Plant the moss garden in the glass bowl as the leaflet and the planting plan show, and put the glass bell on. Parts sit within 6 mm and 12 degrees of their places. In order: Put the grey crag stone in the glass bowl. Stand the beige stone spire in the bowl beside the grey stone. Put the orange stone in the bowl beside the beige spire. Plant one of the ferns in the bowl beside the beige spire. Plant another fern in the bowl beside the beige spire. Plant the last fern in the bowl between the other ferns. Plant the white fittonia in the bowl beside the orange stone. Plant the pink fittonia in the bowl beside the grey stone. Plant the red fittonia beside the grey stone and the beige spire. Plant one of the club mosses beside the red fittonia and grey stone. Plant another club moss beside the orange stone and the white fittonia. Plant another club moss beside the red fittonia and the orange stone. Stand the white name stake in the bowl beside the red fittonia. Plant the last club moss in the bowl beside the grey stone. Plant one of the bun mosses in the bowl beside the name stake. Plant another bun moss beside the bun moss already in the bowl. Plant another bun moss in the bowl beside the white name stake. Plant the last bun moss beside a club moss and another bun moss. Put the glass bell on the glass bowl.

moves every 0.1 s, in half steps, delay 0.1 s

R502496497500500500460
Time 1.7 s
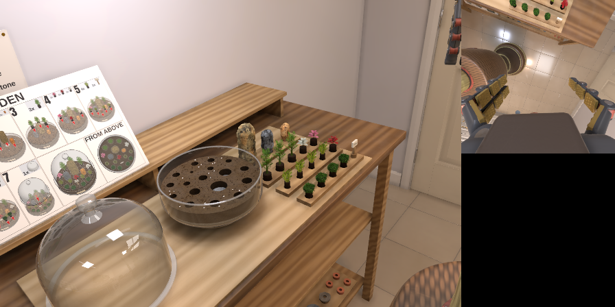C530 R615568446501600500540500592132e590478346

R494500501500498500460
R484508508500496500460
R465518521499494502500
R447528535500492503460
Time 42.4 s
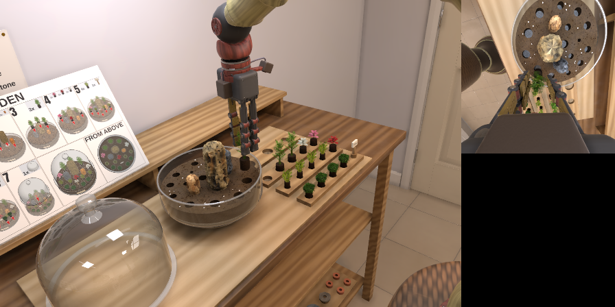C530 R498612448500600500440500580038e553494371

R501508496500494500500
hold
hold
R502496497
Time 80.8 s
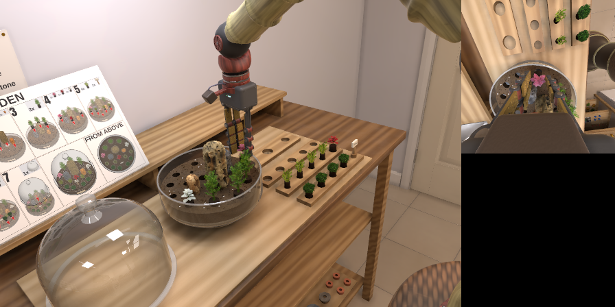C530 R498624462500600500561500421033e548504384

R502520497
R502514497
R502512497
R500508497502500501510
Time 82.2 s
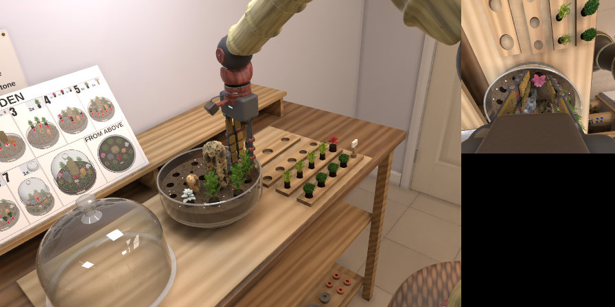C530 R498629462499600500561501421040e547506385

R501462498
R501440496
R504430495498496499500
R512438504498482499500
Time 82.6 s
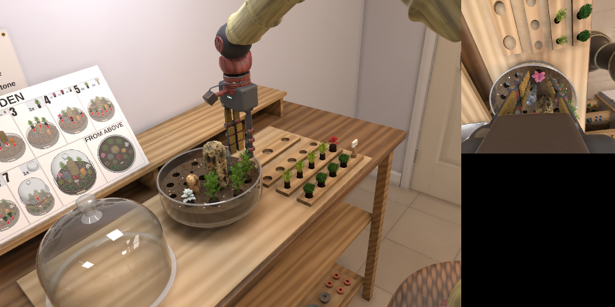C530 R498618462499600500562500422040e549502382

R527458515500464500507
R551482528500442500500
R572494541500424500500
R586504549500416500500
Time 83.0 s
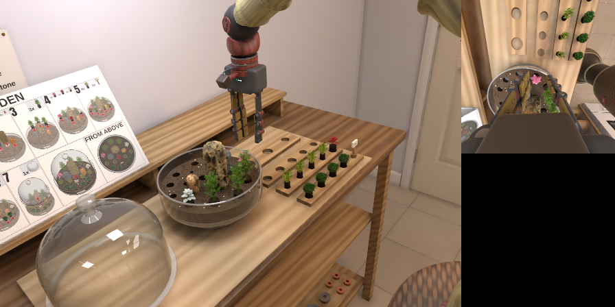C530 R508614468500600500587500451040e554501383

R591510552502414501500
R592516551503416500500
R592520551501418498500
R590522549501418498500
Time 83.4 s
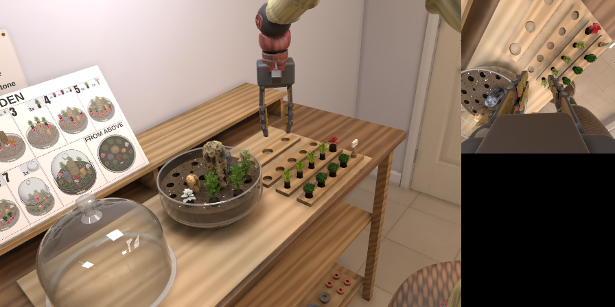C530 R527617479499600500599501511047e561503390

R591524552501418498500
R592528551503418500500
R592528551503418500500
R590530549503416500500
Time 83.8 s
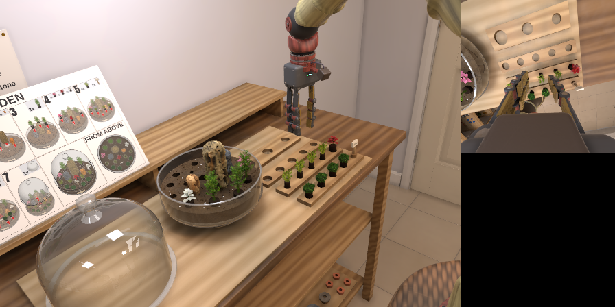C530 R546624491499600500576501565047e568508398

R586532549503418500500
R578532545501422498500
R570530540501430498500
R551524528503444500500
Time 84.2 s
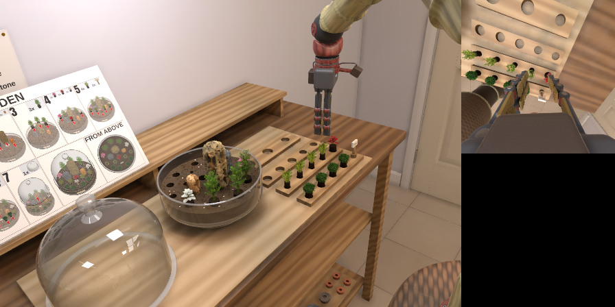C530 R563631501500600499529501596047e575516407

R535520516503458500500
R520512507503472500500
R510508503501482498500
R503502500500490500500
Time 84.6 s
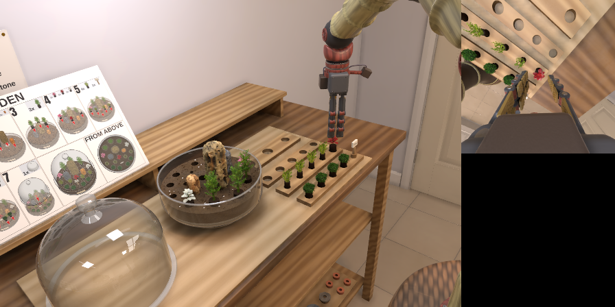C530 R569635504500600500505500600047e577519410

hold
hold
hold
R501508498
R501522498503500500500
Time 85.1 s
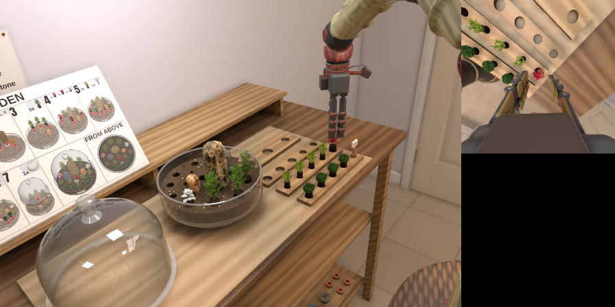C530 R569636504500600500504500600047e577519410

R501532496
R501530496
R501524498
R501518498500500500481
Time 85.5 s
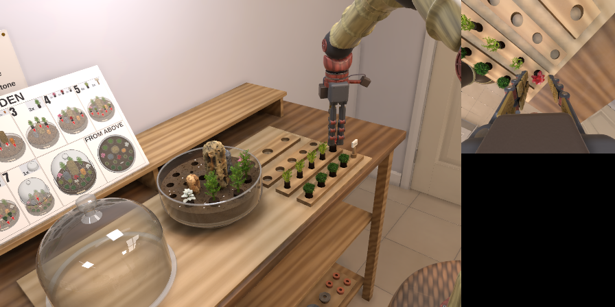C530 R569643504500600500504500600047e577522412

hold
R501500496
hold
hold
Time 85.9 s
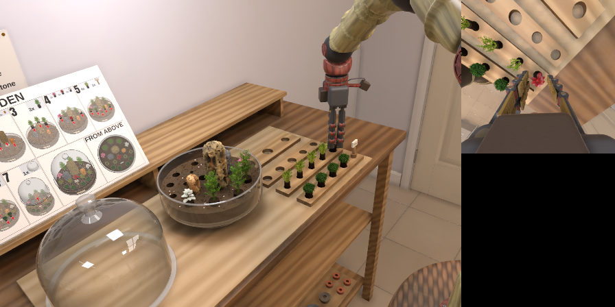C530 R569645504500600500504500600036e577523412

hold
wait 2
R501494498
R501482498
R501466496
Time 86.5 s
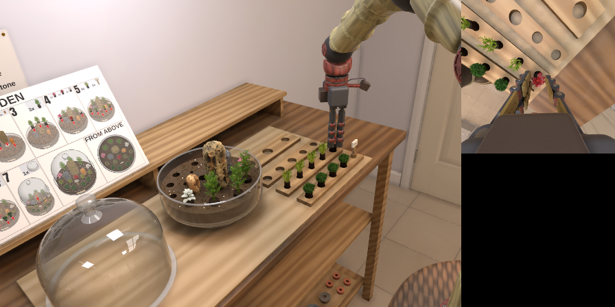C530 R569645504500600500504500600032e577522412

R501442496500504500500
R498424493500510500500
R480414487500528500500
R461414479500548500500
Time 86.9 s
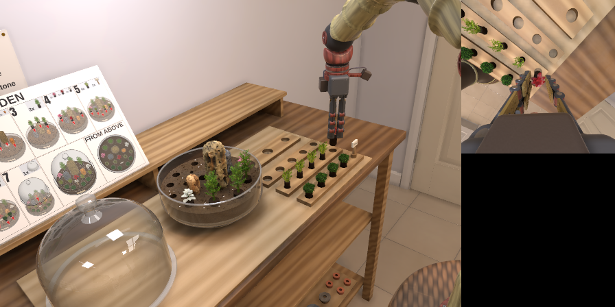C530 R568632503500600501509499600032e576516407

R444420468498562499500
R430426460497570500500
R422434457499572502500
R419440458499574502500
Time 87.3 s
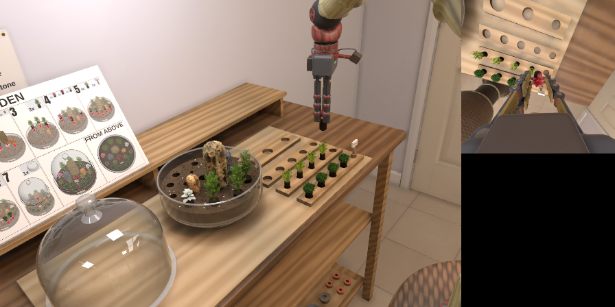C530 R555617497500600501553499585032e571507398

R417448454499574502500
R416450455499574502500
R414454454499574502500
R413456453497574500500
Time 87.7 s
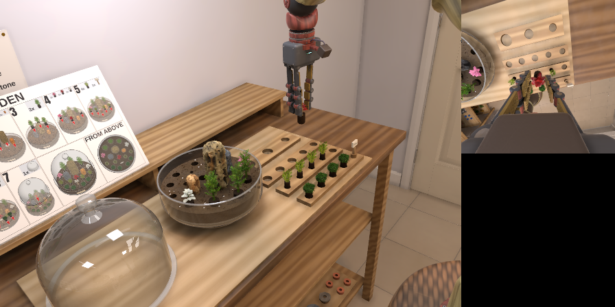C530 R537606488500600501589499545032e564502391

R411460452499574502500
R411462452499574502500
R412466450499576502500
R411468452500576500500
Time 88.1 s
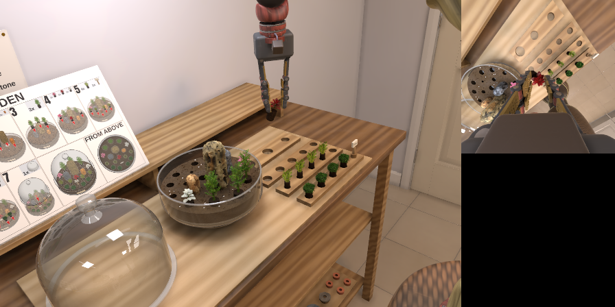C530 R518599479500600500600500492028e557499385

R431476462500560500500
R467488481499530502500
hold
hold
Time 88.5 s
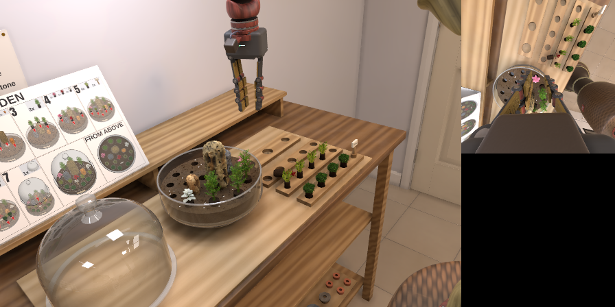C530 R506595473501600500591500459028e554499383

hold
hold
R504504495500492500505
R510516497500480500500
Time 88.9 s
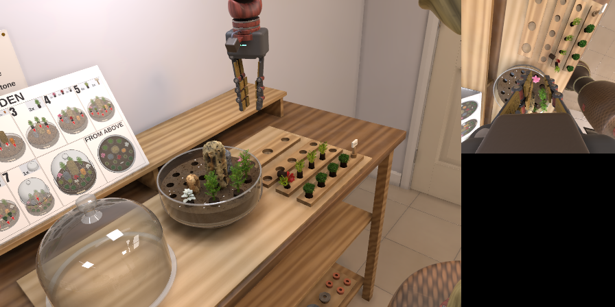C530 R506595473500600500591500460028e554499383

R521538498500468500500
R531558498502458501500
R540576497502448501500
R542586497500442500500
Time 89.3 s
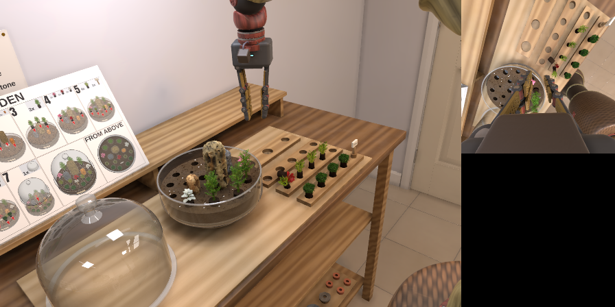C530 R511606473500600500599500484032e556500384

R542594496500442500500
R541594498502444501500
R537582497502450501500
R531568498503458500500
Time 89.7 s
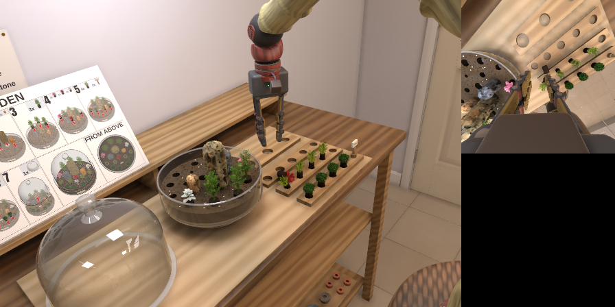C530 R519626473499600499597501526033e557505390

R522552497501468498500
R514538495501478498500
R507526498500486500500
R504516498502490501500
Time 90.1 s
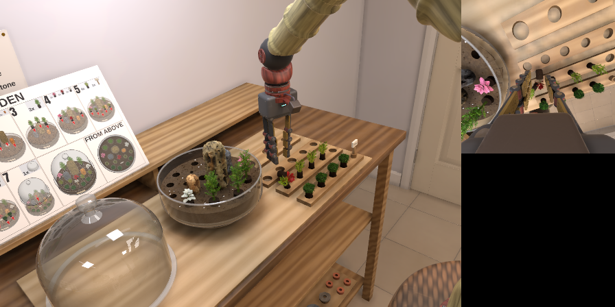C530 R523637473500600500589500546033e557509393

hold
R502498497
hold
hold
